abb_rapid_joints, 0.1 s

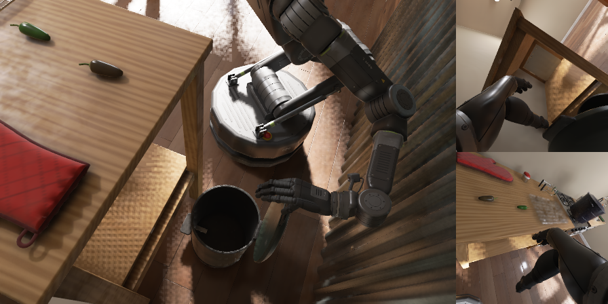R joints 157 7 -67 86 -85 114 -98, 435 40 1062, 0 0 -100, 100 0 0, 96, tips 15 -12 123, 21 106 124, 4 106 125, -13 107 122, -28 104 102. L joints -31 50 63 82 142 -77 -109, 342 586 656, 61 -17 -77, -49 68 -54, 86, tips 23 -4 127, 21 -104 125, 4 -106 125, -12 -106 122, -29 -103 102. Torso joints 52. Camera 609 761 1367, -26 -43 -86, -92 39 8
T_ROB_R: MoveAbsJ [157.1,7.1,-66.7,86.4,-84.9,114.3,-98.2], vmax, fine, tool0;
T_ROB_R: g_MoveTo 96.0;
T_ROB_R: Set_thumb [14.9,-12.0,123.1];
T_ROB_R: Set_index [21.1,105.6,124.2];
T_ROB_R: Set_middle [3.9,106.3,125.3];
T_ROB_R: Set_ring [-12.5,106.7,121.6];
T_ROB_R: Set_little [-28.2,104.4,102.2];
T_ROB_L: MoveAbsJ [-31.4,50.0,63.2,82.5,141.9,-77.1,-108.6], vmax, fine, tool0;
T_ROB_L: g_MoveTo 85.8;
T_ROB_L: Set_thumb [22.8,-3.8,127.1];
T_ROB_L: Set_index [21.3,-103.6,124.8];
T_ROB_L: Set_middle [3.7,-105.7,125.1];
T_ROB_L: Set_ring [-12.3,-106.1,121.6];
T_ROB_L: Set_little [-28.7,-103.5,102.3];
Set_torso [51.6];

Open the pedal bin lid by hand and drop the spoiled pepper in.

T_ROB_R: MoveAbsJ [157.2,6.9,-66.7,86.2,-84.9,114.4,-98.3], vmax, fine, tool0;
T_ROB_L: MoveAbsJ [-31.1,49.8,62.9,82.1,141.8,-77.0,-108.8], vmax, fine, tool0;
T_ROB_L: g_MoveTo 96.0;
T_ROB_L: Set_thumb [9.8,23.2,118.1];
T_ROB_L: Set_index [21.5,-106.1,124.3];
T_ROB_L: Set_middle [3.7,-106.7,125.1];
T_ROB_L: Set_ring [-12.2,-106.4,121.8];
T_ROB_L: Set_little [-27.9,-104.5,102.3];
